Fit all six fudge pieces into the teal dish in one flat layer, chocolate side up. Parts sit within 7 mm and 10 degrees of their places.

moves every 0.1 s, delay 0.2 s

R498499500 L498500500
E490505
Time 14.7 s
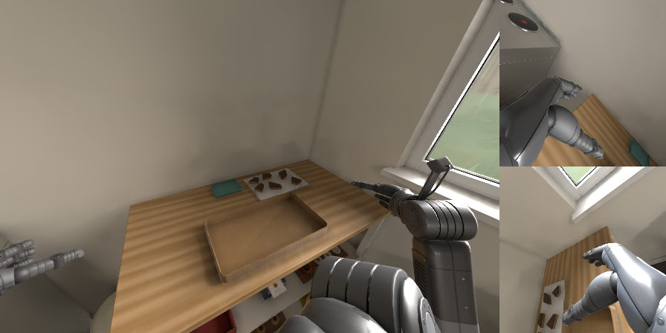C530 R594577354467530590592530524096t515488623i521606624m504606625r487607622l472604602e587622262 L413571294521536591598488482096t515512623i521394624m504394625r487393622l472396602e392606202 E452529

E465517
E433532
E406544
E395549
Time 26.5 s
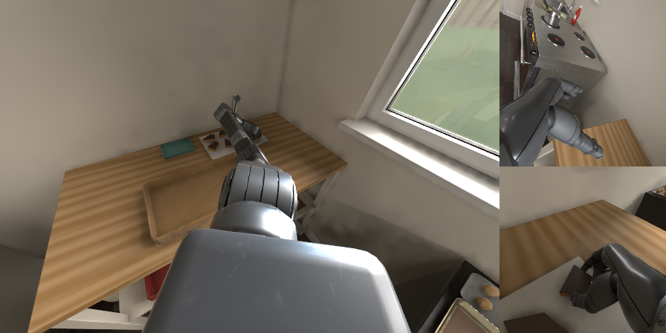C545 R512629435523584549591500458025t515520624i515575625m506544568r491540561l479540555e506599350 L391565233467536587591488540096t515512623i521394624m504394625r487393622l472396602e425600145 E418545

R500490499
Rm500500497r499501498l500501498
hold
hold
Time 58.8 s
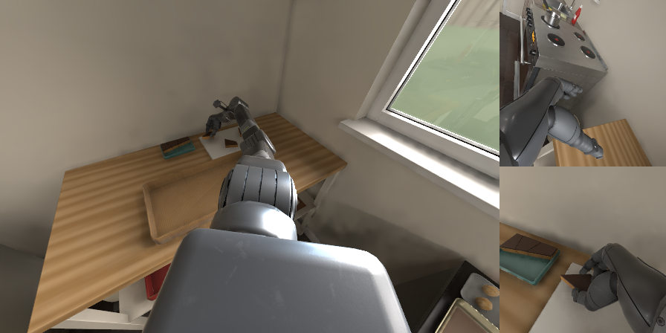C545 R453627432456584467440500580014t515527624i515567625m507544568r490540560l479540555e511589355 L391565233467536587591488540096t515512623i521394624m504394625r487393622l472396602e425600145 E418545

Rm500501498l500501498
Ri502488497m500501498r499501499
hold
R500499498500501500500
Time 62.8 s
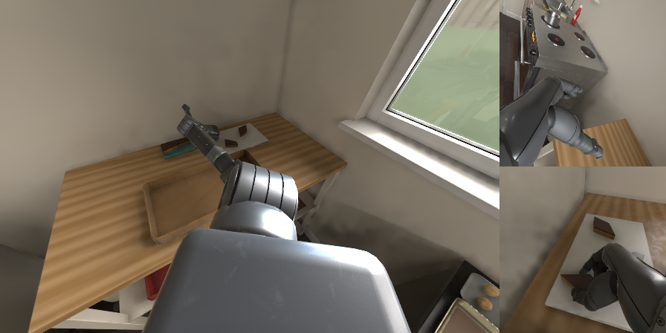C545 R453632433475584548589500545015t516527624i515567625m507545563r490543556l478542551e494609341 L391565234467536587591488540096t515512623i521394624m504394625r487393622l472396602e426600146 E418545

Rt500499500i500501500
Rt500499500i500501500
Rt500498500i500502500
Rt500498500i500502500
Rt500497500i500502500
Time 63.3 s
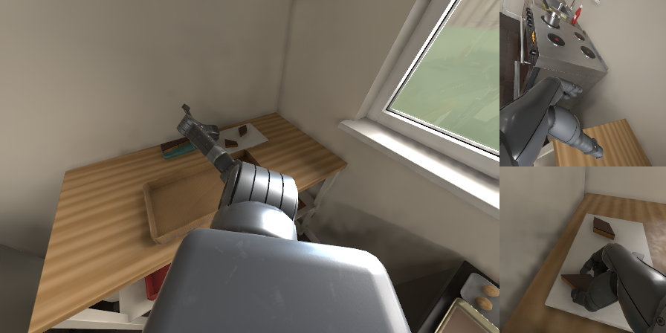C545 R453632433475584548589500545018t516525624i515569625m507545563r490543556l478542551e494610341 L391565234467536587591488540096t515512623i521394624m504394625r487393622l472396602e426600146 E418545

Rm500499502r500499502l500499501
Rt500497500i500502500m500499506r500499504l500498503
Rr500497504l501498506
R500497499t499496501i500504501m500500506r500499505l500499504
R500489499t499493501i500507501m500500506l500500502
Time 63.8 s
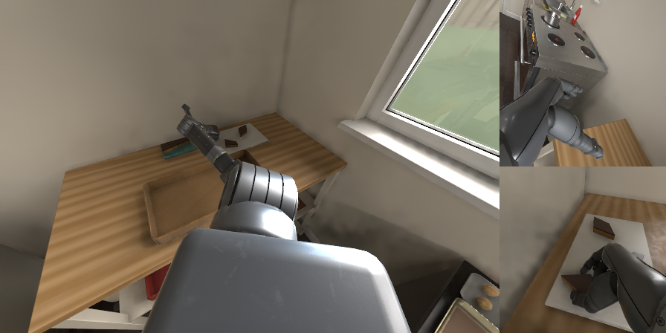C545 R453632433475584548589500545021t516522624i515572625m507544565r490542558l478541552e494610341 L391565234467536587591488540096t515512623i521394624m504394625r487393622l472396602e426600146 E418545

R501480499499499500500i500506500r500500502l500500502e503493507
R505475498496496498500r500500502
R510475497493491496500m500500501r500500502
R512480496491487494500r500500502l501500501
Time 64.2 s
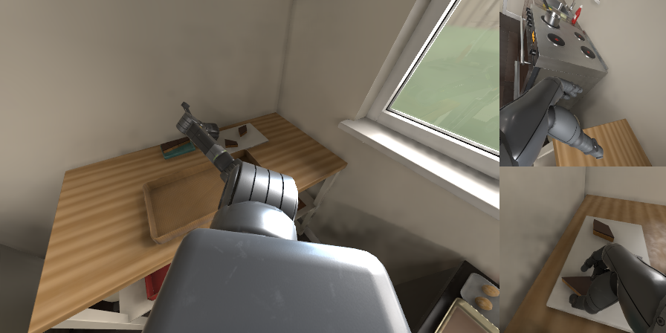C545 R453629433475584548589500546031t515515625i515578626m507544573r490540562l478540557e495608342 L391565234467536587591488540096t515512623i521394624m504394625r487393622l472396602e426600146 E418545

R513485496490486493500r500500502l501500501
R514491495490485493500r500500502
R514493496491485492500l500499501
R514495495491485491500
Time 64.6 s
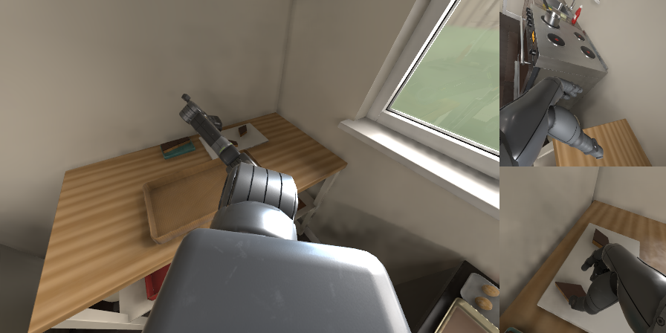C545 R456622431475590536582500557033t515514625i515579625m507544574r490540564l479540558e500605345 L391565234467536587591488540096t515512623i521394624m504394625r487393622l472396602e426600146 E418545

R513496495491485491500
R513497495491485491500
R512497495492486490500
R512498495493486489500
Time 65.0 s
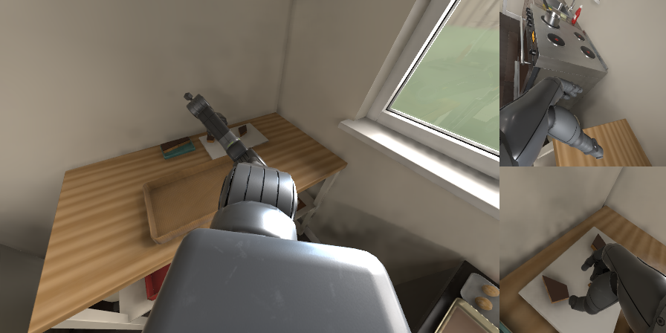C545 R462620429480597517567500574033t515514625i515579625m507544574r490540566l479539560e506603347 L391565234467536587591488540096t515512623i521394624m504394625r487393622l472396602e425600146 E418545

R512499495494485489500
R512498495494485489500
R513498494494485489500e515491504
R513498494495485489500
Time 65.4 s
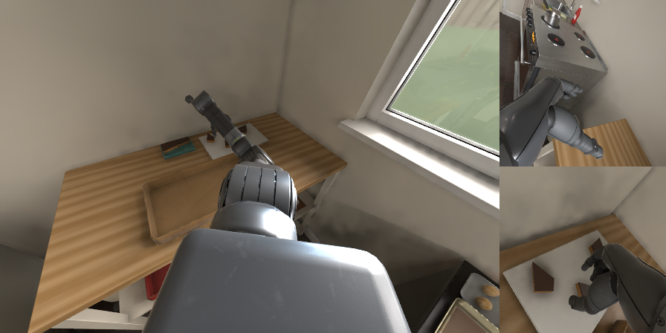C545 R468620426492600504551500586033t515514625i515579625m507544574r490540566l479539560e511600349 L391565234467536587591488540096t515512623i521394624m504394625r487393622l472396602e425600146 E418545

R512499494496485488500
R511500494496485488500
R511500494497486488500
R511502493498486488500
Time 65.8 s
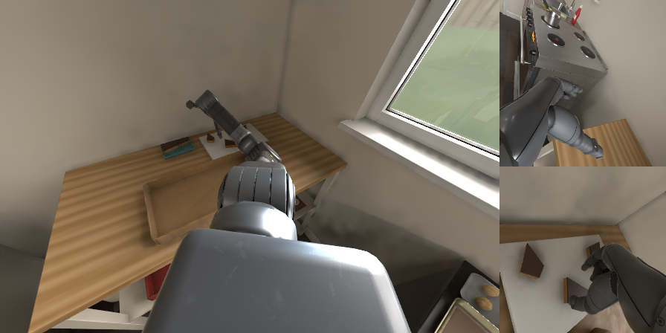C545 R473620424508600497532500595033t515514625i515579625m507544574r490540566l479539560e516597350 L391565234467536587591488540096t515512623i521394624m504394625r487393622l472396602e426600146 E418545

R511504493498487488500
R509507494499489491500
R506508496499493494500
R503506498500496497500
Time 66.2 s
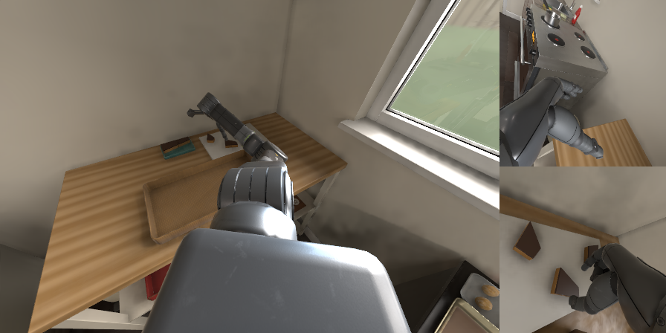C545 R478621422523597497515500599033t515514625i515579625m507544574r490540566l479539560e521596350 L391565234467536587591488540096t515512623i521394624m504394625r487393622l472396602e426600146 E418545

R501502499
hold
hold
R499503499500500499500
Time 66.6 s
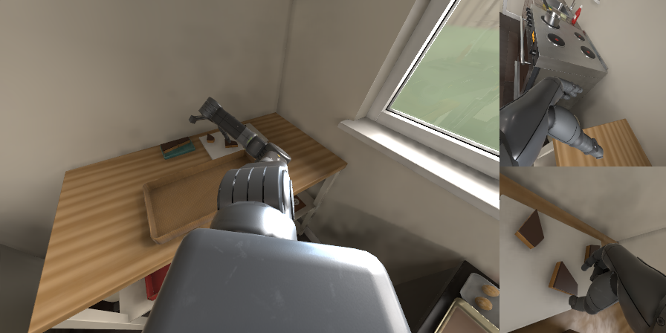C545 R480623421530595498506500600033t515514625i515579625m507544574r490540566l479539560e523597349 L391565234467536587591488540096t515512623i521394624m504394625r487393622l472396602e425600146 E418545

R498508499
R498514499
R499517499
R499516499
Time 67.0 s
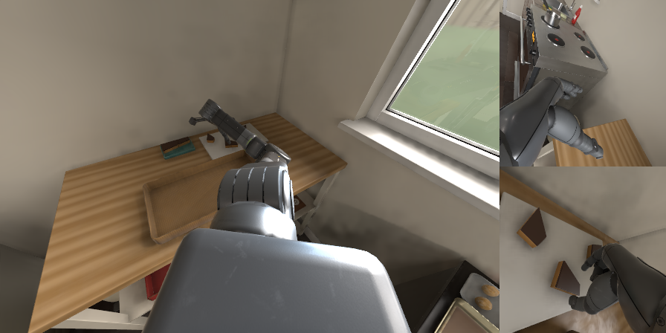C545 R480626421531595498506500600033t515514625i515579625m507544574r490540566l479539560e523597349 L391565234467536587591488540096t515512623i521394624m504394625r487393622l472396602e425600146 E418545

R499511499
R499506499
hold
R500499499
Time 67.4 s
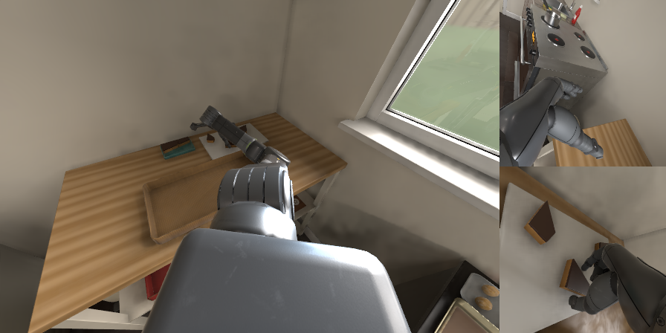C545 R480632421531595498506500600033t515514625i515579625m507544574r490540566l479539560e523599347 L391565234467536587591488540096t515512623i521394624m504394625r487393622l472396602e425600146 E418545

Rt500503499i500497500
Rt500509499i500492500
Rt500512500i500488500
Rt500501500i500498500
Rt501503499i501496499m500500499r500500499l500500499
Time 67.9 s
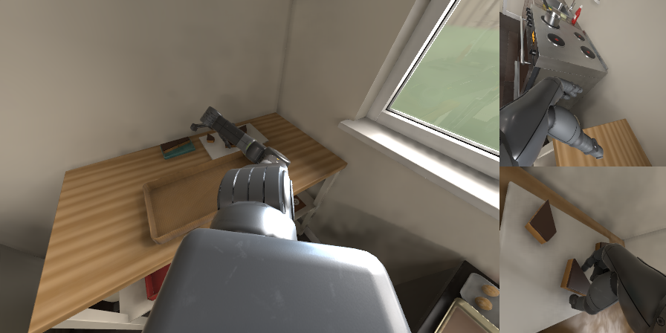C545 R480632421531595498506500600028t515517624i515576625m507544574r490540566l479539560e523600347 L391565234467536587591488540096t515512623i521394624m504394625r487393622l472396602e425600146 E418545

Rt501508498i501491498m500500497r500500497l501500498
Rt502513497i502487497l501501497
R499496499t501512498m500500497r500500497
R499493499t501513498i502488498m500500497r500500497l501500497
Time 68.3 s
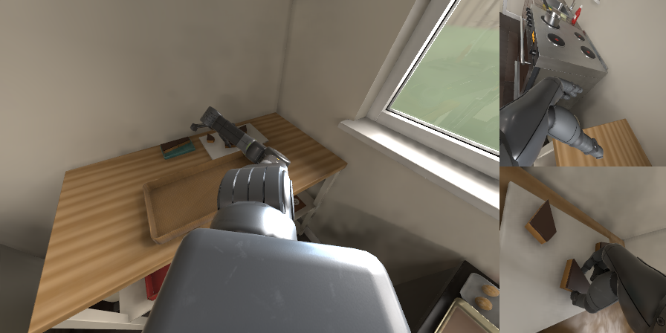C545 R480632421531595498506500600020t515522624i515571625m507544572r490540564l479539558e523600347 L391565234467536587591488540096t515512623i521394624m504394625r487393622l472396602e425600146 E418545

R499487499m500500497r500500497l500500498
R500483499i501487497m500500497r500500497l500500498e501492505
R500482499t500513498m500500497r500500497l500500498
R500484499
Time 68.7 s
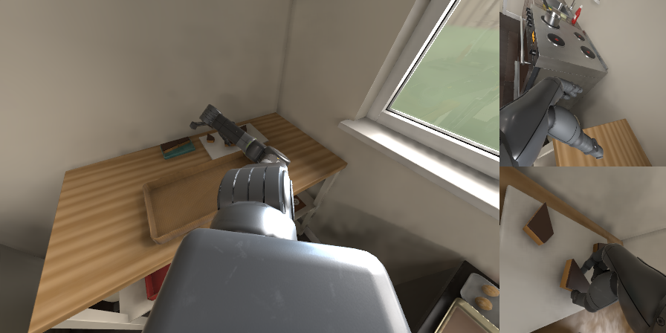C545 R480630421531595498506500600019t515523624i516570625m507544569r490540561l479539555e523599347 L391565234467536587591488540096t515512623i521394624m504394625r487393622l472396602e425600146 E418545

Rt501513497m500500497r500501498l500501498
hold
hold
R496493499500497500500m500501499r499501499l500501499
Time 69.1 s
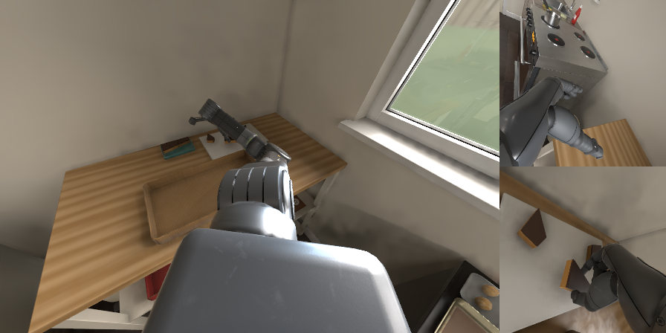C545 R480625421531595498506500600019t515523624i515570625m507544565r491540558l479540553e523597349 L391565234467536587591488540096t515512623i521394624m504394625r487393622l472396602e425600146 E418545

R493488498500494500500
R488486497500488500500
R484490497500483500500r500501499l500501499
R481493497500481500500
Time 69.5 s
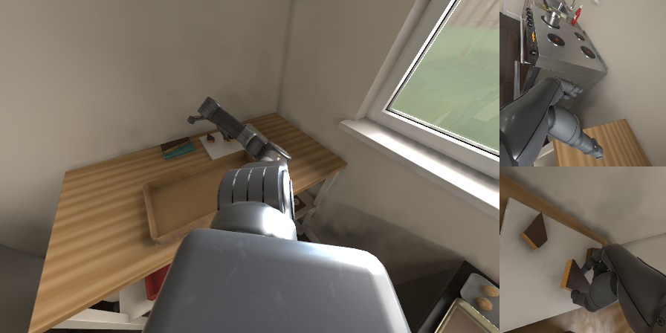C545 R478622421531595500500500600019t515523624i515570625m507545563r490542557l478541551e523596349 L391565234467536587591488540096t515512623i521394624m504394625r487393622l472396602e425600145 E418545

R480495497500480500500
R480497496500480500500
R480498496501479500500
R481499496500479501500
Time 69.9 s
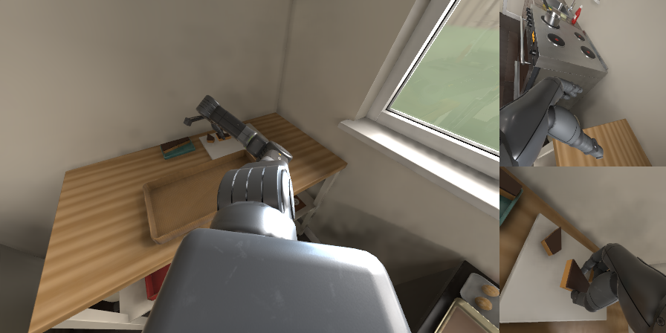C545 R471620420531595508474500597019t515523624i515570625m507545563r490542556l478542551e524596349 L391565234467536587591488540096t515512623i521394624m504394625r487393622l472396602e425600146 E418545

R481498497500479501500
R481498497500480501500e503496502
R480498497500480500500
R481499497500480500500
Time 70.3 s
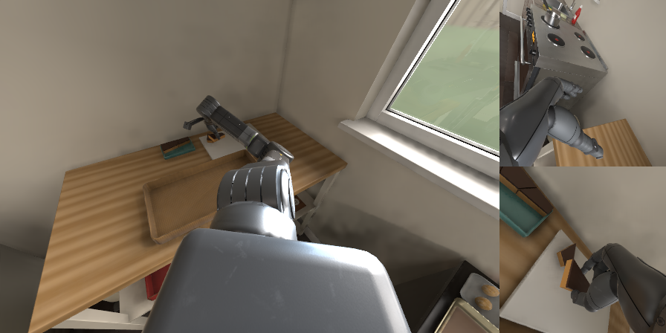C545 R463620420527595516448500585019t515523624i515570625m507545563r490542556l478542551e525596349 L391565234467536587591488540096t515512623i521394624m504394625r487393622l472396602e426600146 E418545

R481499496500480500500
R481499496500479501500
R480498497500479501500
R481498497500480501500
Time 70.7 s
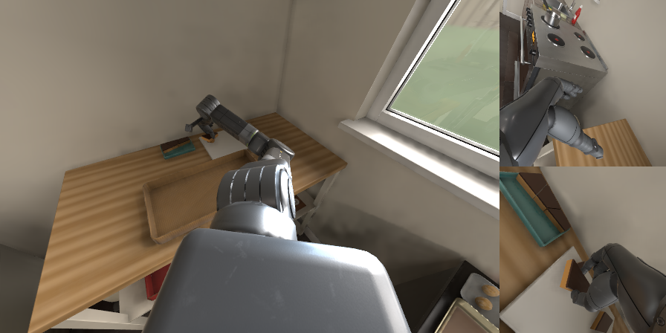C545 R456620419523595522429501570019t515523624i515570625m507545563r490542556l478542551e526593350 L391565234467536587591488540096t515512623i521394624m504394625r487393622l472396602e425600146 E418545

R481498497500480500500
R481499497500480500500
R481499497500479500500
R481498497500479501500
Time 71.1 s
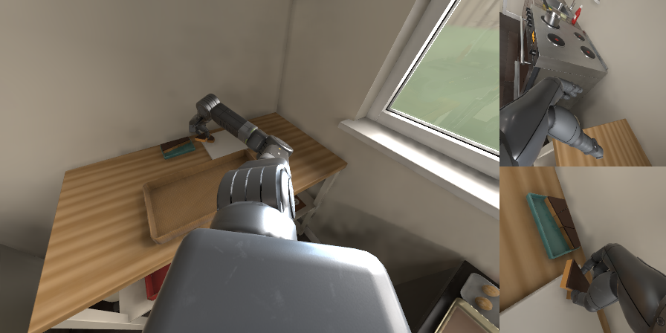C545 R448620418515595527412500547019t515523624i515570625m507545563r490542556l478542551e524591352 L391565234467536587591488540096t515512623i521394624m504394625r487393622l472396602e425600146 E418545

R482498497500480501500
R481498497500480501500
R481500497500480500500
R481500497500479500500
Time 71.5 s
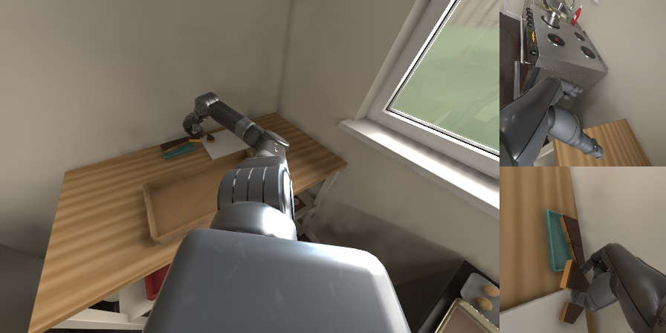C545 R440620418506595531401500517019t515523624i515570625m507545563r490542556l478542551e521588354 L391565234467536587591488540096t515512623i521394624m504394625r487393622l472396602e425600146 E418545

R481501497500479500500
R482504497500480501500
R483506498500481501500
R487510498500485501500
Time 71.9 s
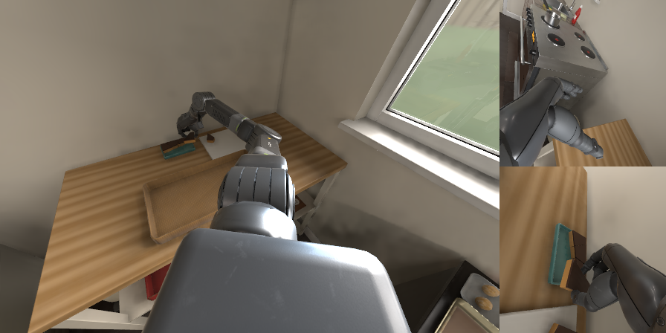C545 R432621417497595531401501489019t515523624i515570625m507545563r490542556l478542551e515584357 L391565233467536587591488540096t515512623i521394624m504394625r487393622l472396602e426600146 E418545

R490512498501490500500
R495510498501495500500
hold
hold
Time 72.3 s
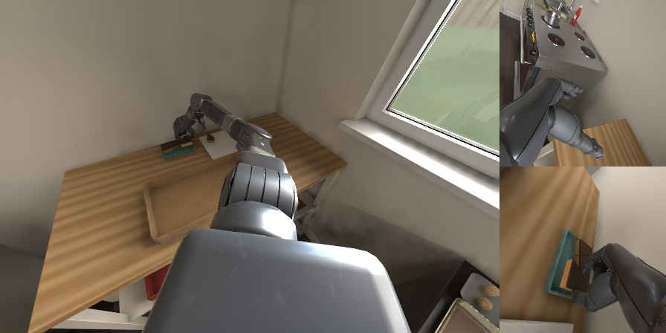C545 R427625417491595530404500471019t515523624i515570625m507545563r490542556l478542551e507584358 L391565233467536587591488540096t515512623i521394624m504394625r487393622l472396602e426600146 E418545

hold
hold
hold
R501499499
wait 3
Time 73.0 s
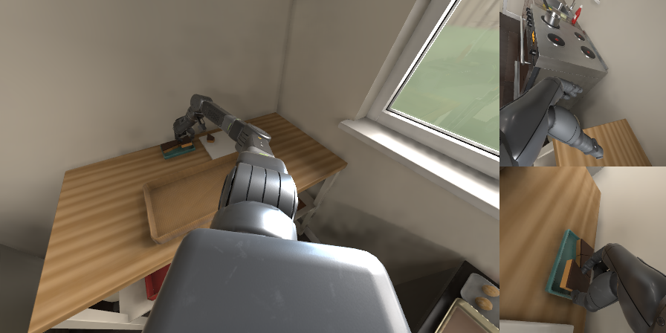C545 R427626417491595530405500470019t515523624i515570625m507545563r490542556l478542551e507584357 L391565233467536587591488540096t515512623i521394624m504394625r487393622l472396602e426600146 E418545

R501500498
R502502498499500500500
R502503498
R501504499
R500505499
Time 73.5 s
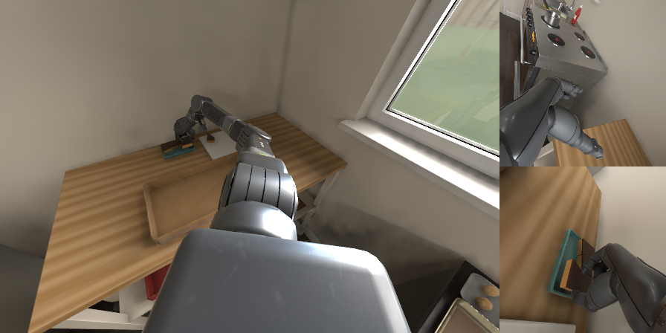C545 R427627417491595529405500470019t515523624i515570625m507545563r490542556l478542551e507585357 L391565233467536587591488540096t515512623i521394624m504394625r487393622l472396602e426600146 E418545

R499504500
R499504500
R499504500
R499504500
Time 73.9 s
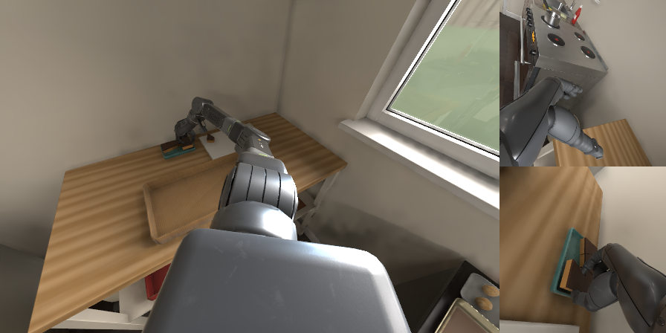C545 R427629417490595529404500470019t515523624i515570625m507545563r490542556l478542551e506586357 L391565233467536587591488540096t515512623i521394624m504394625r487393622l472396602e426600146 E418545

R501503499
R503503499
R504503499t500513497r500501500
R502503499
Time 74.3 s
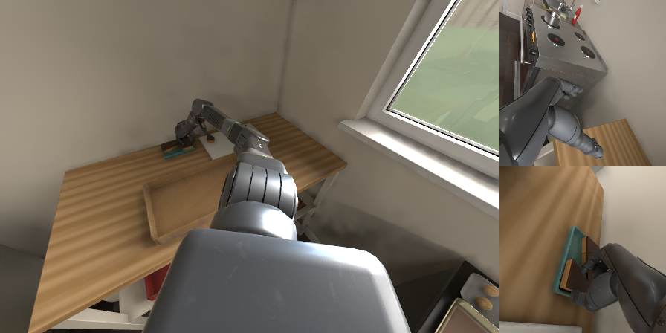C545 R427631417490595529405500470019t515523624i515570625m507545563r490542556l478542551e505586357 L391565233467536587591488540096t515512623i521394624m504394625r487393622l472396602e426600146 E418545

R501504498
hold
R500500499
R500498499
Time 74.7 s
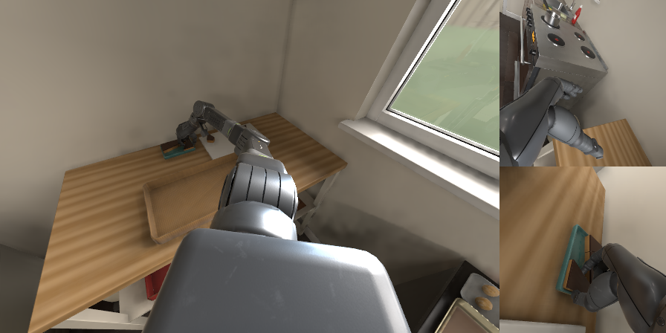C545 R428633417490595529404499470019t514524624i515570625m507545563r490543556l478542551e506587356 L391565233467536587591488540096t515512623i521394624m504394625r487393622l472396602e426600146 E418545

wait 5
Rt501509498i501491498
Rt500503500i500497500
Rt500499500i500501500
Rt500499500i500501500
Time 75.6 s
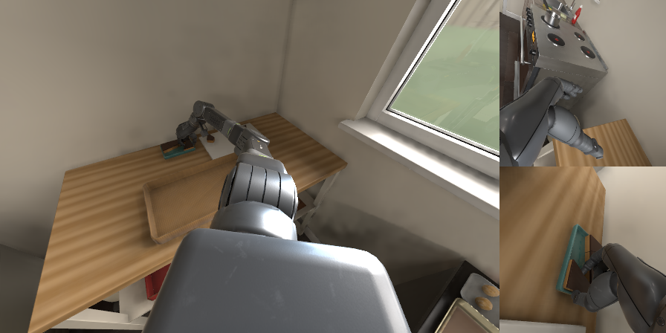C545 R428633417491595529404500470019t514524624i515570625m507545563r490543556l478542551e506587356 L391565234467536587591488540096t515512623i521394624m504394625r487393622l472396602e426600146 E418545

Rt500498500i500502500
Rt500498500i500502500
Rt500496500i500503500
Rt500497500
Rm500499504r500500503l500499501
Rt501499500i500501500m500500506r500498506l501498505
R500497499t501497500i500503500m500500506r500499504l500498504
